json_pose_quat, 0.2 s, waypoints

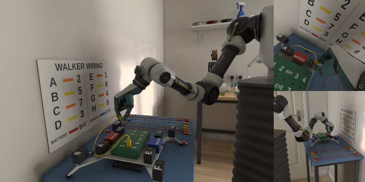R 565 -375 121, 17 13 -98, 57 -82 -1, 0, tips 24 38 123, 16 59 126, 7 45 62, -10 43 56, -22 42 51. Base. Camera 881 144 324, -59 -79 -16, -80 60 -4
{"arm": {"position": [0.565, -0.375, 0.121], "rotation": [0.039, -0.949, -0.296, -0.101], "gripper": 0.000, "thumb": [0.024, 0.038, 0.123], "index": [0.016, 0.059, 0.126], "middle": [0.007, 0.045, 0.062], "ring": [-0.010, 0.043, 0.056], "little": [-0.022, 0.042, 0.051]}, "base": [0.000, 0.000, 0.000]}

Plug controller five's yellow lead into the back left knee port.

{"arm": {"position": [0.521, -0.379, 0.104], "rotation": [0.015, -0.959, -0.281, -0.025], "thumb": [0.022, 0.052, 0.118], "index": [0.019, 0.043, 0.120], "ring": [-0.010, 0.044, 0.055], "little": [-0.022, 0.041, 0.051]}, "base": [0.000, 0.000, 0.001]}
